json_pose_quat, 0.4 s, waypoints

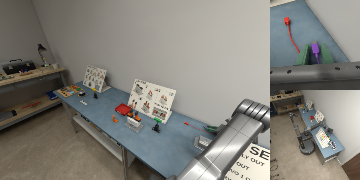R 698 -108 15, 31 80 -51, 93 -36 0, 28. Base. Camera -93 51 686, 71 50 -50, 58 -82 0
{"arm": {"position": [0.698, -0.108, 0.015], "rotation": [0.279, -0.716, -0.493, -0.407], "gripper": 0.028}, "base": [0.000, 0.000, 0.000]}

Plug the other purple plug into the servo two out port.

{"arm": {"position": [0.698, -0.108, 0.016], "gripper": 0.001}}
